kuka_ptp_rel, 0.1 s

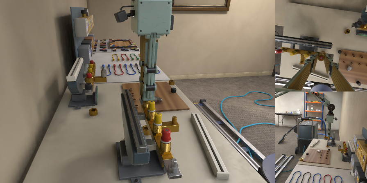R joints -8 59 67 0 54 8, 1006 142 160, 0 0 -100, 0 -100 0, 30. Torso joints 191. Base. Camera 1117 659 379, -15 -91 -39, -99 16 1

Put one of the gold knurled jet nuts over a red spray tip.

PTP_REL {A1 0.00, A2 0.20, A3 -0.09, A4 0.00, A5 -0.09, A6 0.00}
GRIP(22.8)
